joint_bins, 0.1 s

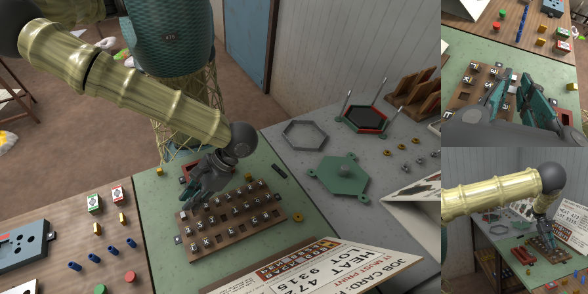R joints 105 8 53 92 90 93 -21, 754 -33 940, 12 -64 -76, -98 -18 -1, 19. Torso joints 714. Base. Camera 1083 15 1529, -64 9 -76, 22 97 -6

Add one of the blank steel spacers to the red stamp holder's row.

131 128 130 134 131 131 132 19 128 128 128 128
